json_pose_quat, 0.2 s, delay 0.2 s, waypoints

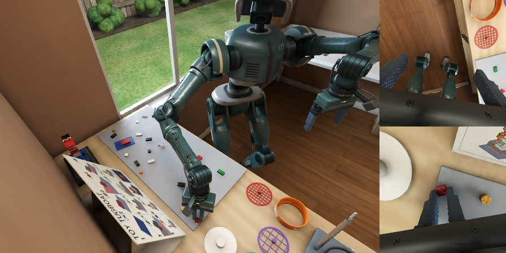R 532 -448 27, 17 -11 -98, -52 -86 0, 15. L 475 21 310, 0 0 -100, 0 -100 0, 110. Base. Camera 851 -540 797, -71 18 -68, 28 96 -4
{"right": {"position": [0.532, -0.448, 0.027], "rotation": [0.029, 0.959, -0.266, 0.098], "gripper": 0.015}, "left": {"position": [0.475, 0.021, 0.310], "rotation": [0.000, 1.000, 0.000, 0.000], "gripper": 0.110}, "base": [0.000, 0.000, 0.000]}

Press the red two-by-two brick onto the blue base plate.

{"right": {"position": [0.532, -0.448, 0.024], "rotation": [0.027, 0.959, -0.263, 0.098], "gripper": 0.026}}
